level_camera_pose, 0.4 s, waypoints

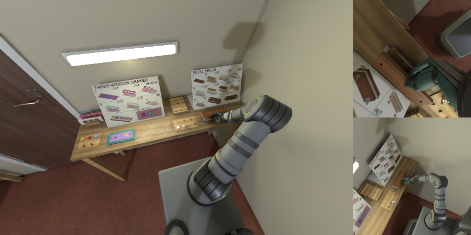R 288 658 546, -24 29 93, 8 96 -27, 5, tips 12 30 105, 18 48 105, 3 48 105. Base. Camera 1543, 0 79 62, 100 0 0
R572665387476529593508596473005t500500500i500500500m500500500 B500500500

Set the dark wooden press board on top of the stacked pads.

R572666387476529593508596472000t500513496i500493498m501495498
